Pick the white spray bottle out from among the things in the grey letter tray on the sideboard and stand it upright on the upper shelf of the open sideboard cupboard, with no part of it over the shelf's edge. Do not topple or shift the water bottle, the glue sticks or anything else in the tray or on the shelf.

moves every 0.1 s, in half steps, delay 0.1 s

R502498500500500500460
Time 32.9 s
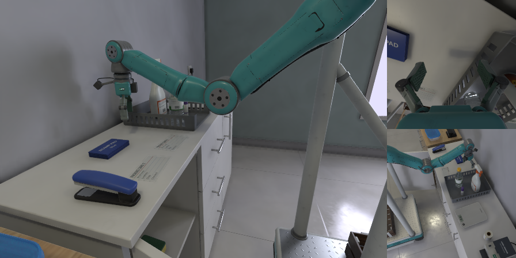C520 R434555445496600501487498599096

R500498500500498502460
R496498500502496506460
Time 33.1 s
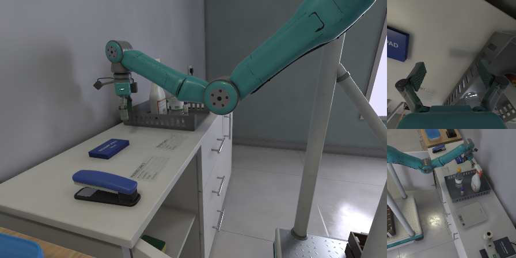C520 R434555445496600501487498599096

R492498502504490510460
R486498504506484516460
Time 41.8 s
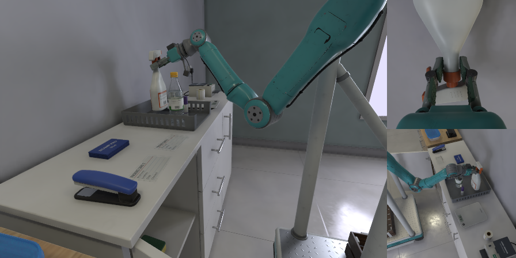C520 R458511497411541521477500403031

R524448506
R518466504502498502500
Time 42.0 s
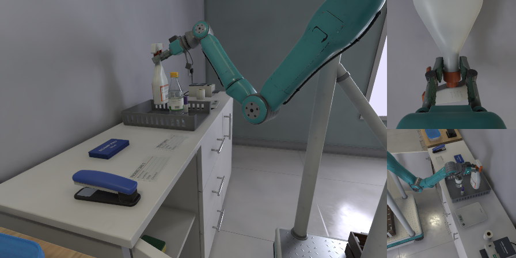C520 R460504498411541519479500402031

R510482500
hold
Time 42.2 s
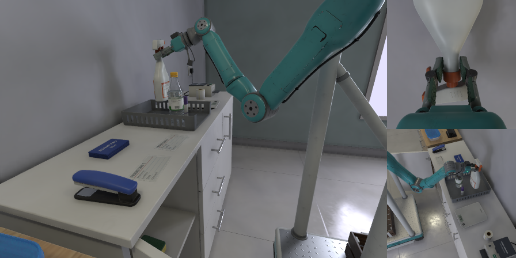C520 R462502499411540519479500402031

hold
hold
R508486500500498500500
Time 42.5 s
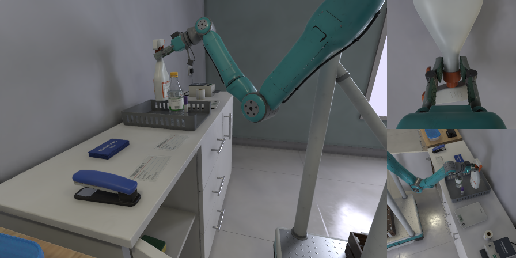C520 R462502499411540519479500402031

R516476502
R532462504500496500500
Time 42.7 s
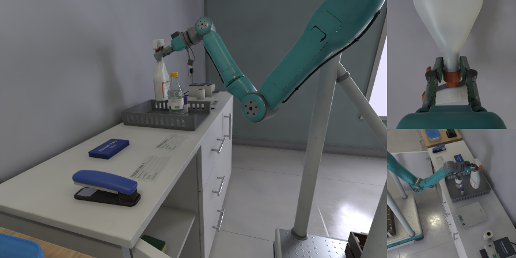C520 R462501499410541518480500402031

R546450504500494502500
R566442500502492502500
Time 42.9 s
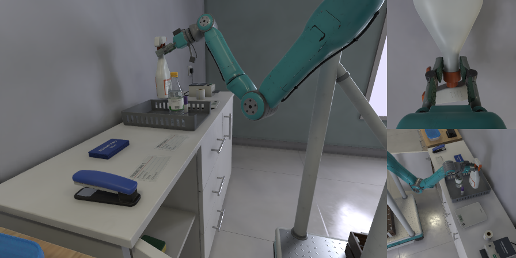C520 R465498499410541517481499402031

R584444494502490500500
R596456484502490500500
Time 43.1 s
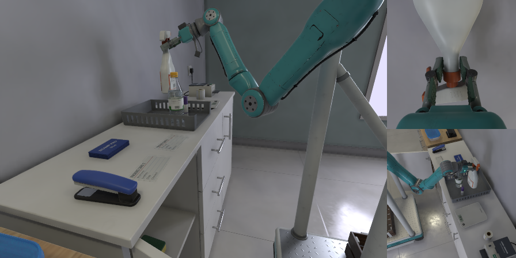C520 R472492499410540515484500401031

R600470474502488502500
R600486460500488502500
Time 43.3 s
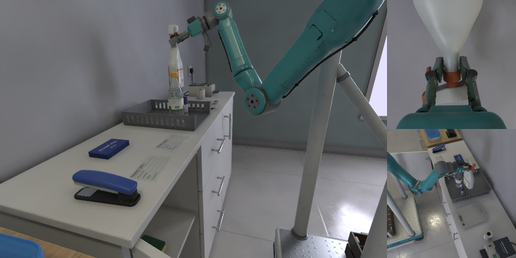C520 R482487498409541511487500401031

R596500450500490500500
R590512442502490500500
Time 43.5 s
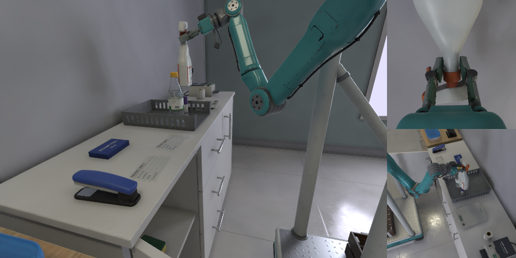C520 R493486494409540507492500400031

R586524436502488500500
R582532432500490500500
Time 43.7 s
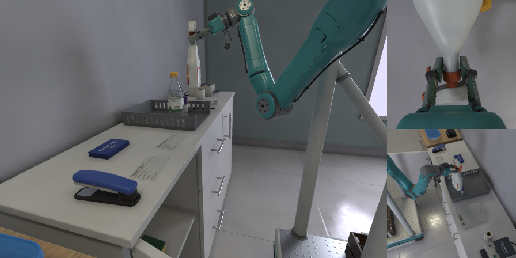C520 R505488486409541504496500400031

R576540432500490502500
R570548432500490502500
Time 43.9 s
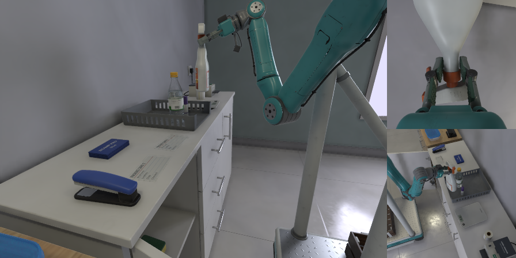C520 R512491481409541501498500400031

R564554430500490500500
R556562430500490500500
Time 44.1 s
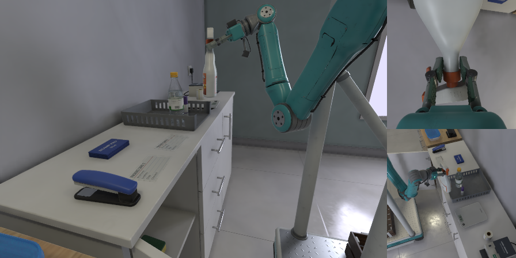C520 R519496473408540498502500400031

R548570432500490500500
R538576434500492500500
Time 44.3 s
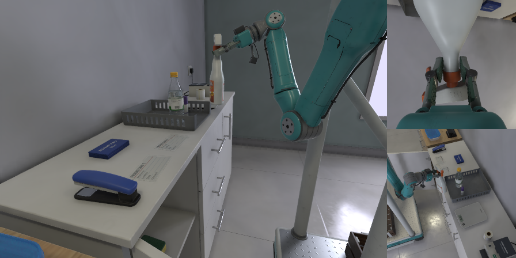C520 R525503466409540495505500400031

R528582434
R518586438498496500500
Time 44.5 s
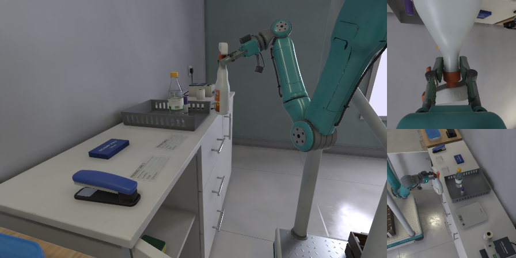C520 R530512459409540493508501400031

R510586440
R502588442
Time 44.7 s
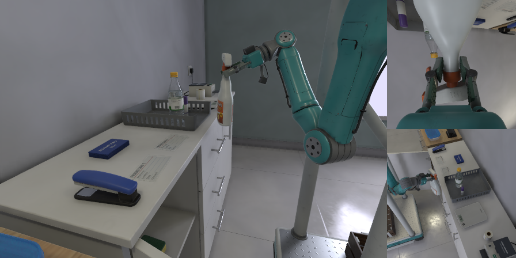C520 R531522452409540492509500400031

R496588442500502498500
R492586444500504498500
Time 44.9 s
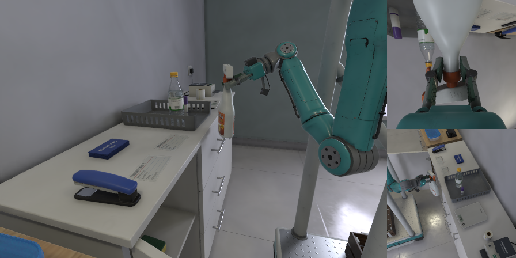C520 R531532446409540491510500400031

R490584442498504500500
R488584442498506500500
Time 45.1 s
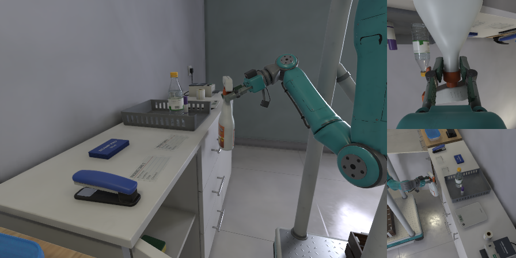C520 R530542439409540493508501400031

R484584442498508500500
R482584442498508498500
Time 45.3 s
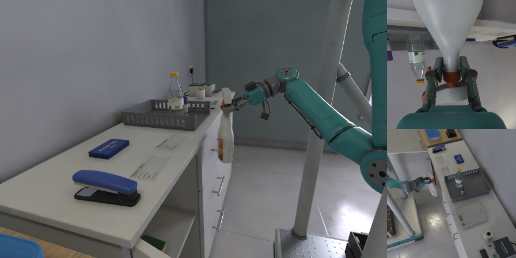C520 R528552433408540495506501400031

R480582442498508498500
R478582442498510500500
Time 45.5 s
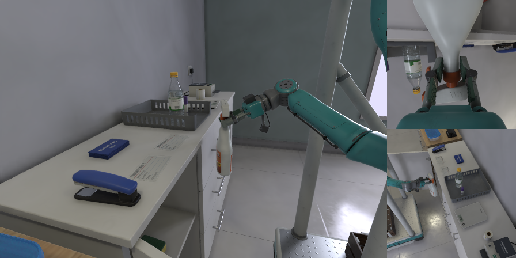C520 R526562427408540498503501400031

R474582444498510500500
R470582446498508500500
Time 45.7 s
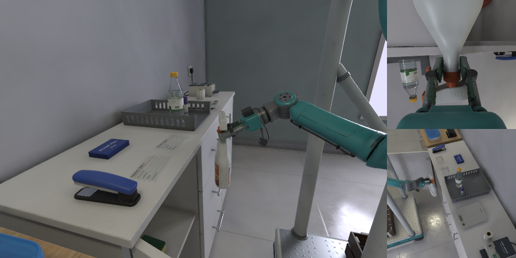C520 R523572420409540501499501400031

R468580446498506500500
R464580448498506500500
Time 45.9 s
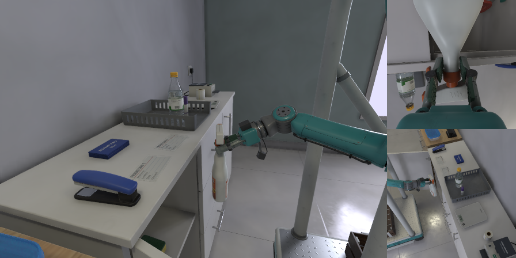C520 R520581414409541504496501400031

R462576452498506502500
R464564462498506502500
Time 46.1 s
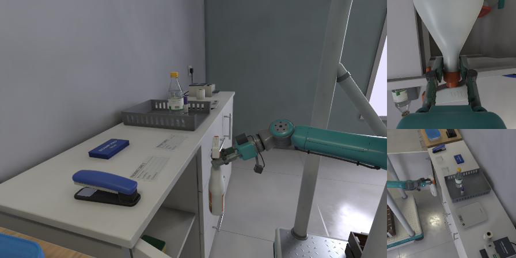C520 R516591409409541506493501400031

R468550470
R474532478500502500500
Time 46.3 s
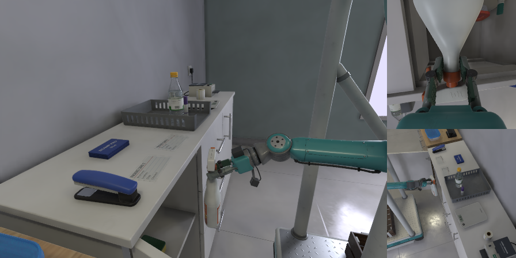C520 R512599404409540508491500400031

R482518486
R492506494
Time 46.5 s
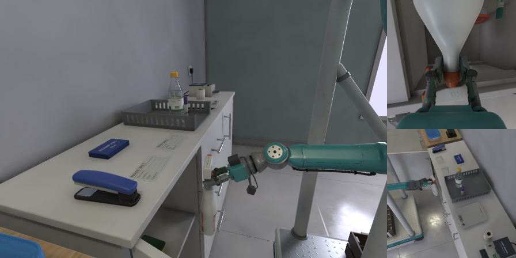C520 R508604401409540509490501400031

hold
hold
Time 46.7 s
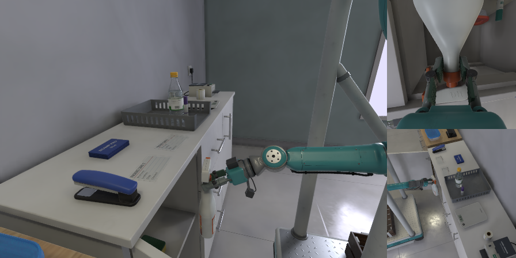C520 R508605401409540509490501400031

hold
hold
hold
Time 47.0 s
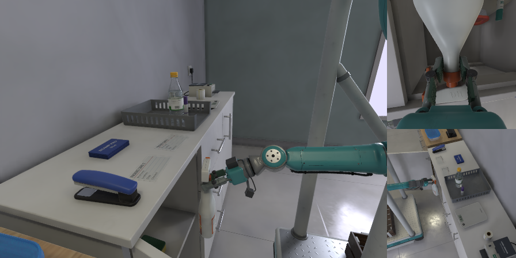C520 R507605401409540509490500400031

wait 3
R494496502
R484496506
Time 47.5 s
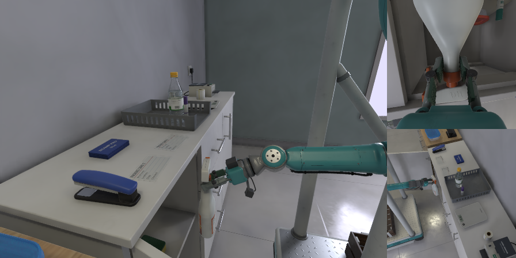C520 R507605401409540509490500400031

R470498512
R458500514
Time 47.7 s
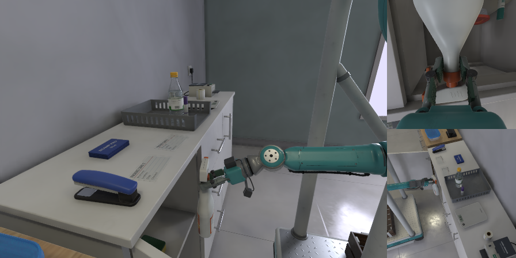C520 R505605402409540509490500400031

R444498518
R434500522
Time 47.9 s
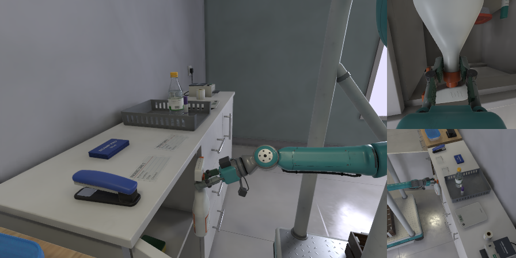C520 R501605403409540509490500400031

R430506524
R432512522
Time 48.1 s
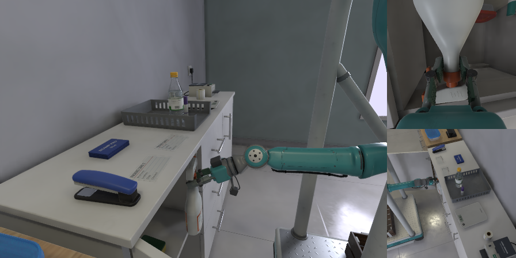C520 R493605406409540509490500400031

R440516520
R450518518
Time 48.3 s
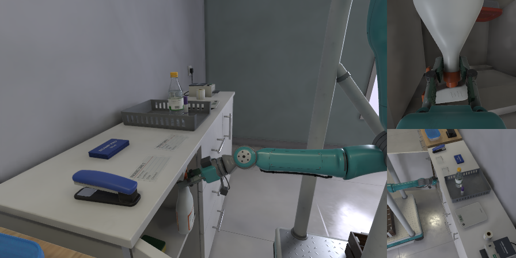C520 R485607408409540509490500400031

R464516512
R478512508
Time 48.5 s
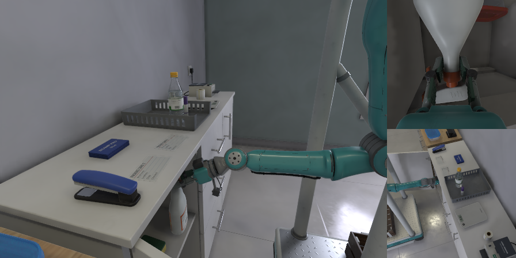C520 R479610410409540509490500400031

R488512506
R494514504
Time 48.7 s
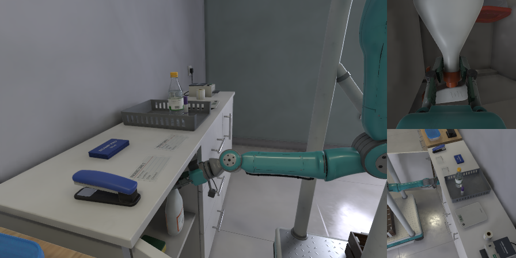C520 R476612411409540509490500400031

R496512502
R498510500
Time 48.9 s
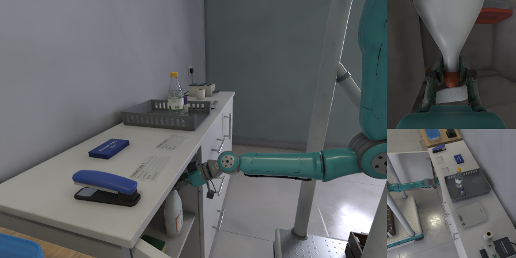C520 R475614412409540509490500400031

R502504500
R504504500500500498500
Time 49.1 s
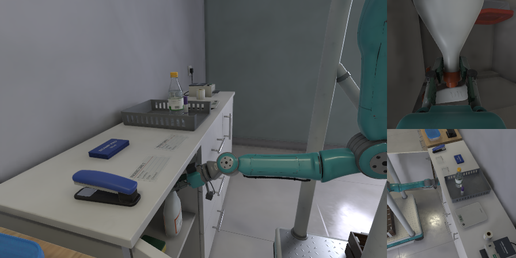C520 R474615412409540509490500400031

hold
hold
R504506498500500498510
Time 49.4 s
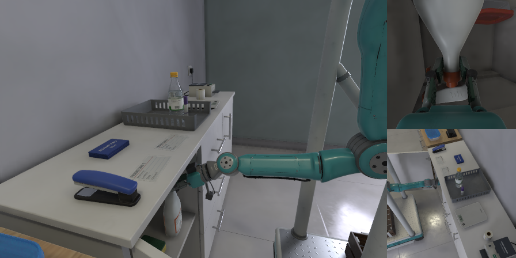C520 R474615412409540509490500400031

hold
hold
hold
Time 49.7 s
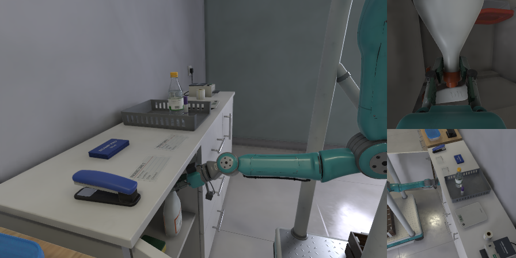C520 R474615412409540509490500400035

hold
hold
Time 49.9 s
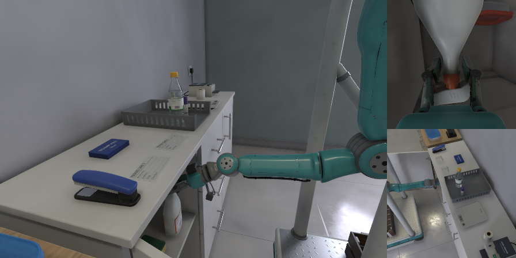C520 R474615412409540509490500400042

hold
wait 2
R514498498
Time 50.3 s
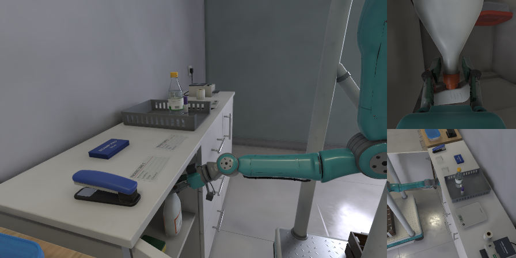C520 R475616412409540509490500400042

R528496498
R544494496
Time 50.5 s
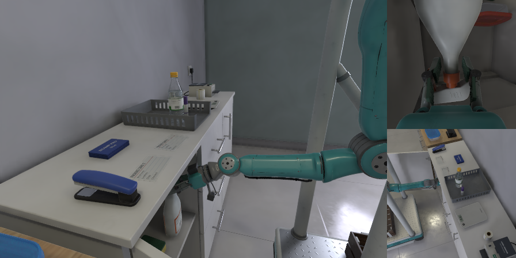C520 R477616412409541509490500400042

R558492492
R578488488
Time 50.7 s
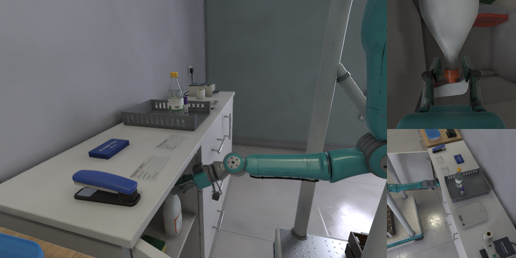C520 R482615411409541509490500400042

R590486486
R586484484
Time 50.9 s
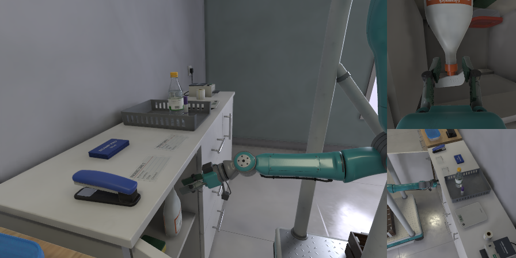C520 R491614410409541509490500400042

R574482484
R554486486
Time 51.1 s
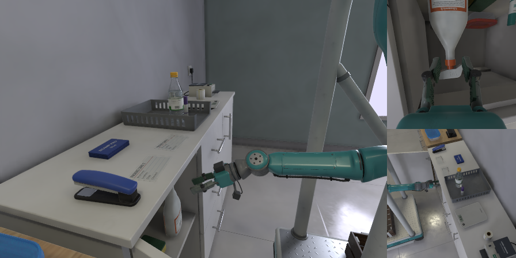C520 R500612408409541509490500400042

R534490490
hold
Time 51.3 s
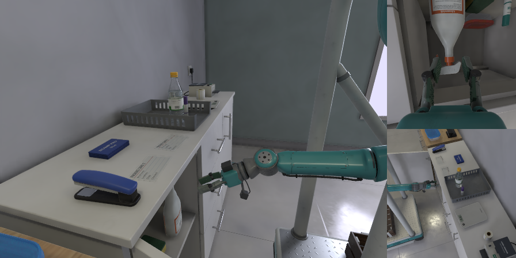C520 R505611406409541509490500400042

R504498498
hold
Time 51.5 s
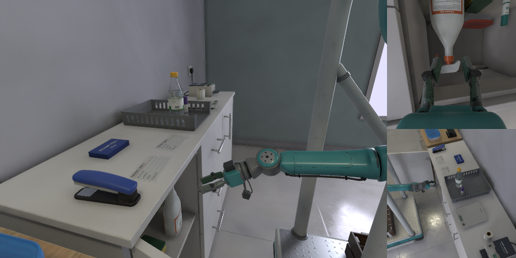C520 R506611406409541509490500400042

R502498500
hold
